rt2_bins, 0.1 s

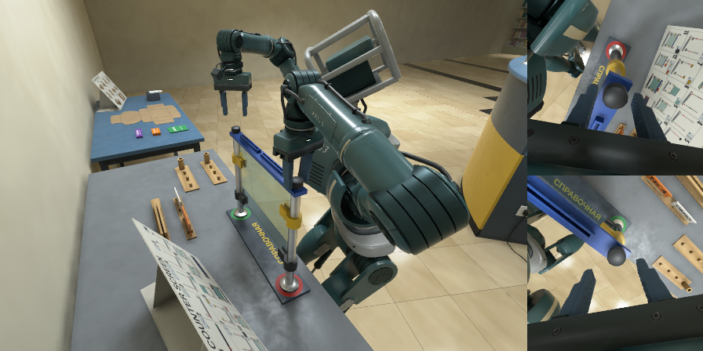R 359 -153 444, -2 1 -100, 96 -27 -2, 56. L 218 198 393, -1 0 -100, 82 58 -1, 46. Base. Camera 340 710 721, -7 -85 -52, -100 9 0

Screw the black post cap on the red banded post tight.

0 128 128 128 128 128 128 126 128 128 128 129 130 170 149 128 128 128
